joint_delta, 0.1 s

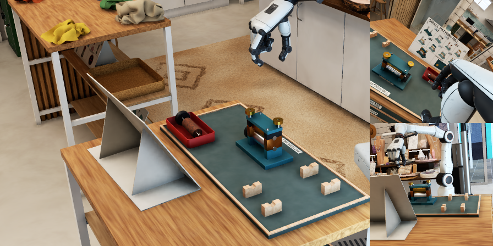R joints 24 -16 98 1 84 -68, 492 -75 237, 0 1 -100, 95 30 1, 37, tips 21 26 166, 21 107 167, 9 62 105, -14 57 94, -31 55 84. Torso joints 334. Camera 970 1722 994, -9 -88 -46, -99 14 -8

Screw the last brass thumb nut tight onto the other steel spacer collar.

done
